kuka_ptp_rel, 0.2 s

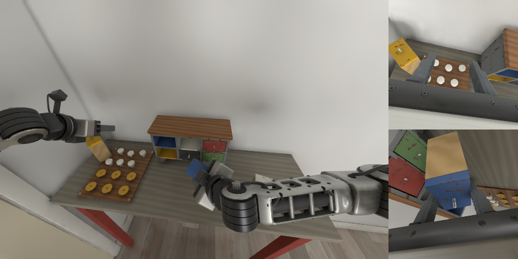R joints 67 25 -100 129 10 -79 39, 383 32 144, 69 39 -61, -72 41 -55, 55. L joints 89 99 -96 128 49 -43 -131, 449 404 239, 79 3 -62, 4 -100 0, 62. Torso joints 485. Base. Camera 125 14 530, 78 12 -62, 16 -99 0

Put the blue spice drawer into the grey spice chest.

R: PTP_REL {A1 -0.43, A2 -10.30, A3 -7.23, A4 -6.03, A5 -13.77, A6 -4.72, A7 -3.21}
R: GRIP(45.5)
L: PTP_REL {A1 -0.09, A2 0.00, A3 -0.16, A4 -0.02, A5 -0.28, A6 0.18, A7 0.19}
SET_torso({t1 1.1})
